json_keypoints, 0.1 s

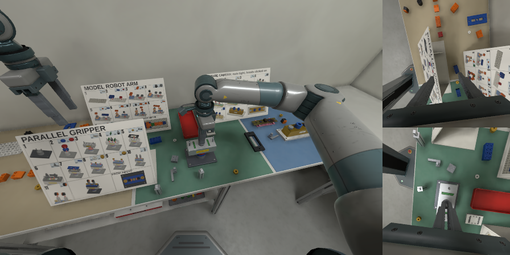R 522 -46 131, -1 -1 -100, 98 22 -1, 7. L 501 439 307, 0 0 -100, 98 21 0, 76. Base. Head 0 46. Camera 136 2 616, 69 0 -72, 0 -100 0
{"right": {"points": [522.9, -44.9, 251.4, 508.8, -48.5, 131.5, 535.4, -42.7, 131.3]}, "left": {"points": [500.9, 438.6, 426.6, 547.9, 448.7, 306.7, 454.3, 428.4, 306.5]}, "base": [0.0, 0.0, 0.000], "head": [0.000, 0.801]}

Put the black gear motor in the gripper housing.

{"right": {"points": [523.0, -45.1, 237.5, 512.5, -47.8, 117.6, 532.0, -43.5, 117.4]}, "left": {"points": [501.1, 438.5, 426.6, 548.1, 448.7, 306.6, 454.5, 428.3, 306.5]}}
